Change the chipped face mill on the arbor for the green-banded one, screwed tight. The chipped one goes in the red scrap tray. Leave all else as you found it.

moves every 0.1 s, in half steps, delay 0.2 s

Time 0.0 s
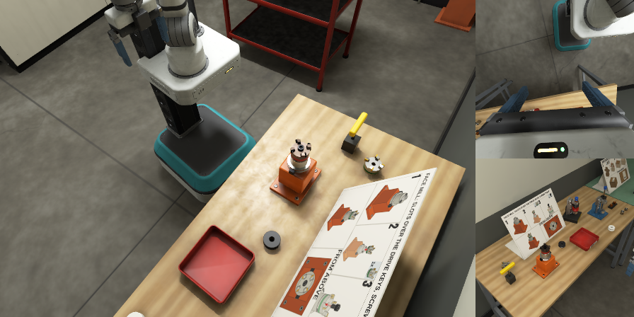C557 R429629420500600500571500571110e433569513

hold
B504500503
B513500509
B525500519
B535501529
B541501536
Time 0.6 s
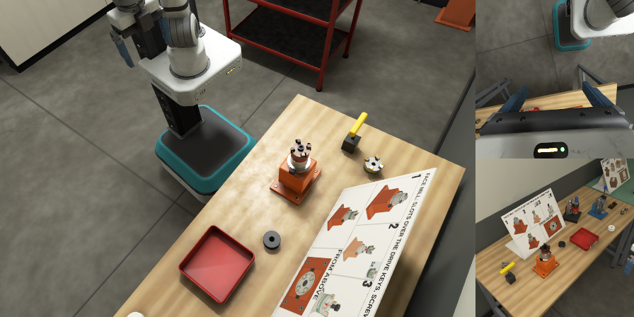C557 R431629419500600500571500571110e435569511

R500500500 B543501540
B541502541
B534501538
B524502530
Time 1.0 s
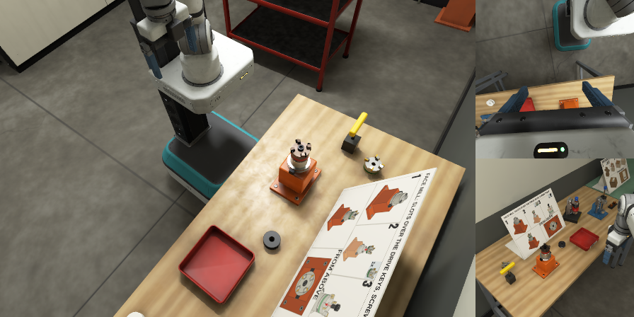C557 R452629406500600500565500576110e447569500

B512503518
hold
R495498503
hold
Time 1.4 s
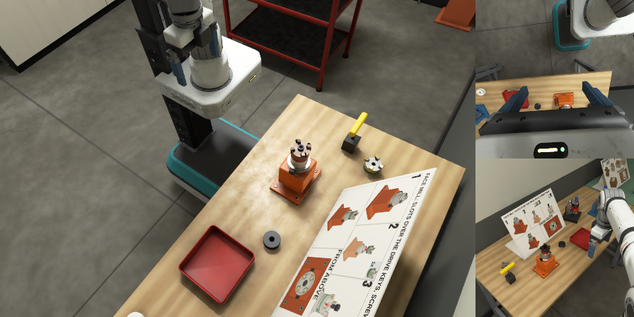C557 R464629401499600500561500579110e455569494

hold
hold
hold
hold
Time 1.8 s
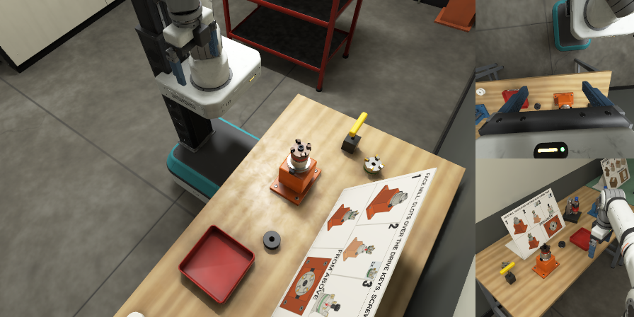C557 R463629402500600500561500579110e455569494

hold
R512480499500512500460 B500500500
R533468499500524500460
R565492498502536500460
R591526496502544500460
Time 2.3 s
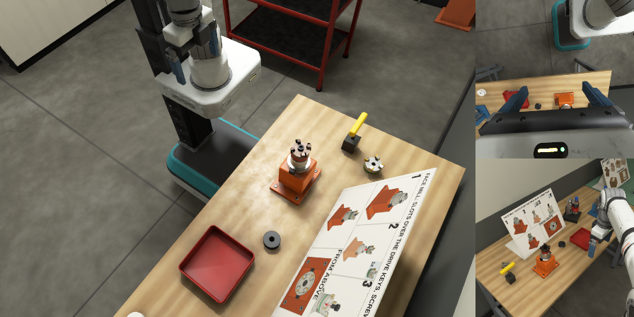C557 R464627401500600500564500577110e455569494

R607550494500548500460
R612562495500546500460
R614562495500546498460
R616560495500546498462
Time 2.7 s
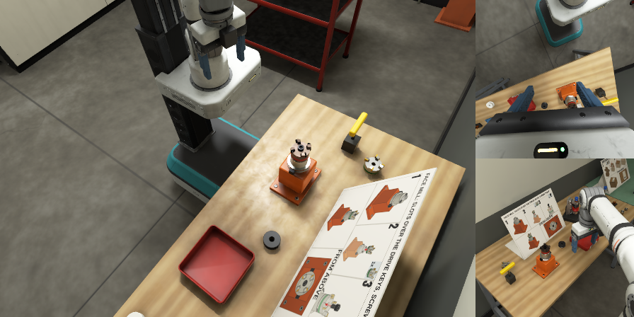C557 R479629401499600500582500558086e454568488

R618556496500546498500
R618554496500546498500
R620550496500546498500
R622546495500544498500
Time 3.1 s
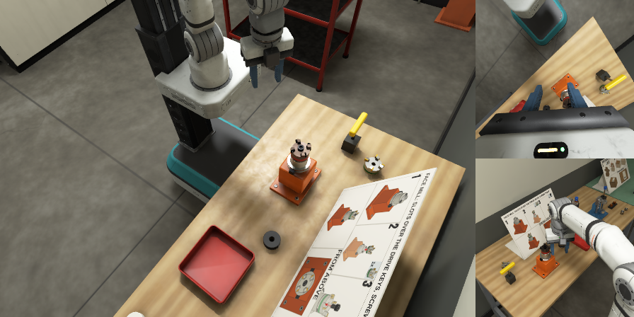C557 R507644399499600500598501522045e459568476

R624544495500544498500
R623540493500546498500
R623536493500546498500
R624538495500546498500
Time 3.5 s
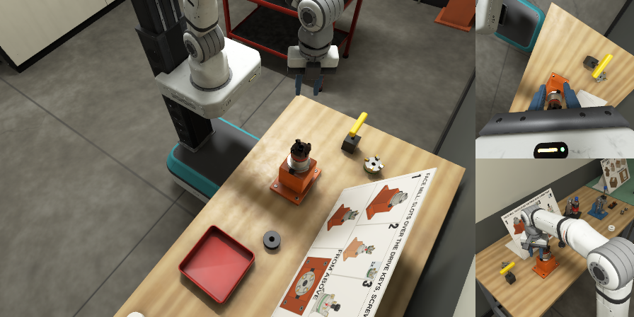C557 R530652398499600500600501492034e473571464

R620548496500546498500
R607558494500542498500
R573566496500530498500
R538564498500518498500
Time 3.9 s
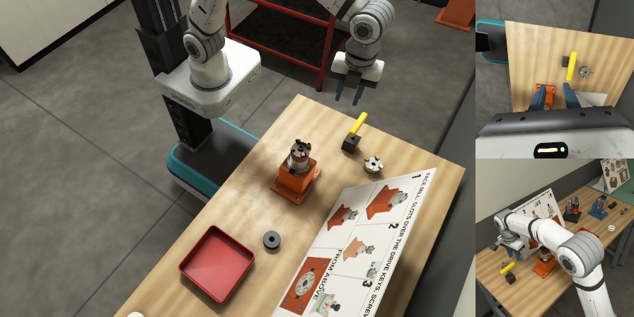C557 R560662397499600500589501454034e492579453

R514540499500510498500
R504516499
R500504500
hold
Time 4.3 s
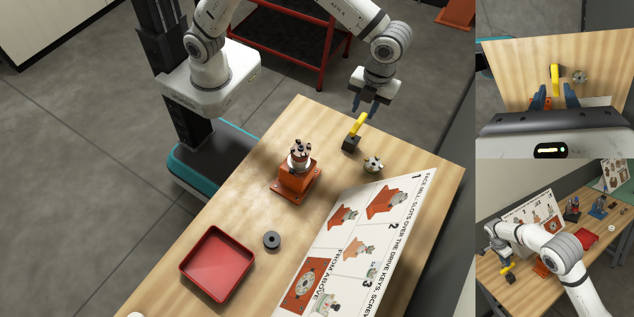C557 R571674396500600500580500440034e501585448

hold
hold
hold
R497536497
R497572495
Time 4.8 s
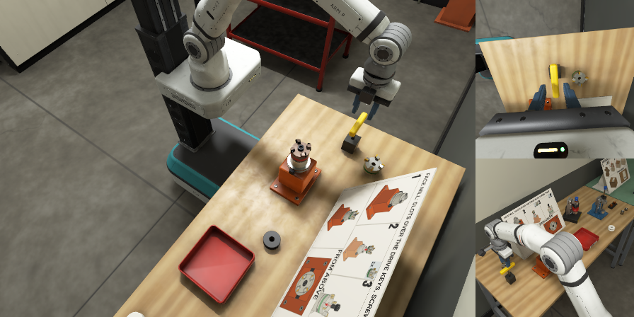C557 R571675396500600500580500440034e501585448

R499584494
R498572498
R498542500
R500514500
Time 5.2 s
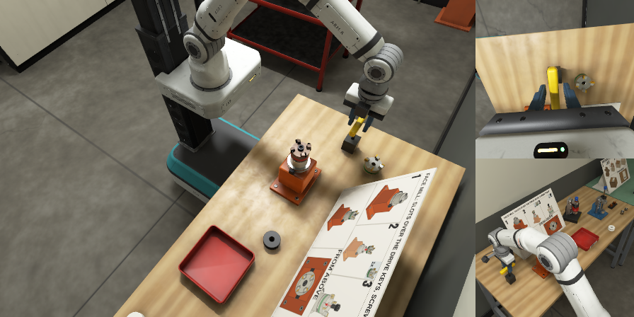C557 R571689395500600500580500440034e504588446

hold
R500498502500500500466
hold
hold
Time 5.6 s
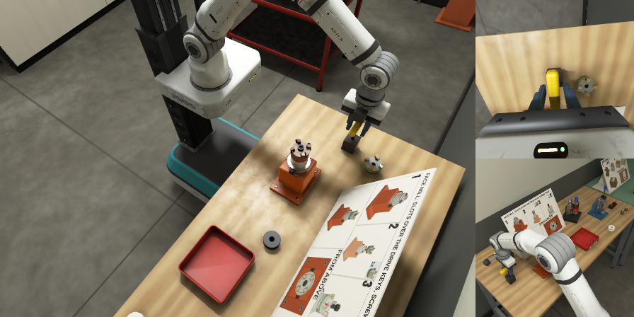C557 R570693395500600500580500440034e506590444

hold
hold
hold
hold
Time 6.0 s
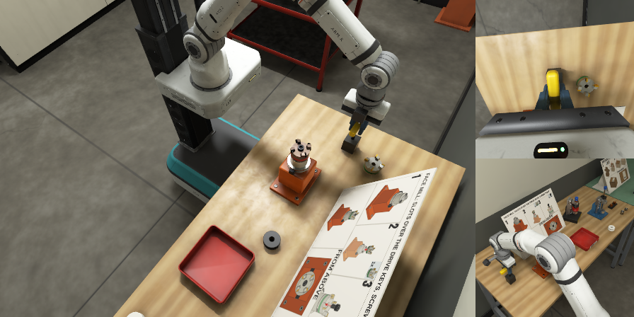C557 R571693395500600500580500440017e506590444

hold
R498470500
R498440498500502500500
R495414497500508500500
R490404494500516500500
R467400479500530502500
